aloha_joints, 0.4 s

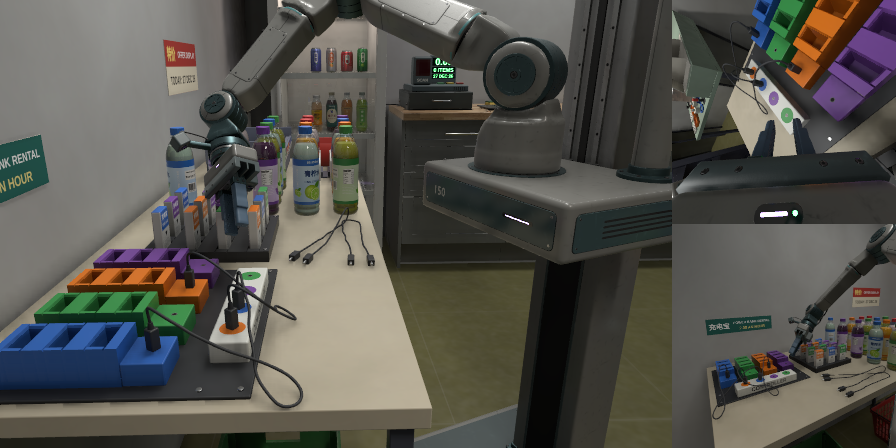R joints 60 60 42 99 6 47 -54, 541 -109 108, 10 68 -72, 37 -70 -61, 25. Torso joints 591. Base. Camera 707 685 357, -38 -87 -30, -92 40 0
[1.039, 1.056, 0.740, 1.727, 0.105, 0.818, -0.940, 0.23, 0.591, 0.000, 0.000, 0.000]

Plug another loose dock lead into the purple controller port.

[1.061, 1.022, 0.676, 1.771, 0.204, 0.852, -0.766, 0.23, 0.591, 0.000, 0.000, 0.000]
